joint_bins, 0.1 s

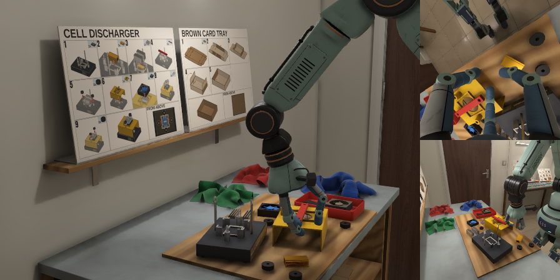R joints -8 25 109 -10 57 -13, 367 25 90, -31 -17 -93, 83 44 -35, 39, tips 0 -28 147, 24 14 146, -24 14 146. Torso joints 262. Base. Camera -24 1043 495, 52 -83 -20, -85 -53 -1

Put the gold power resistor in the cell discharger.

124 130 129 127 125 128 70 128 128 128 128 128 128 128 128 128 128 128 128 128
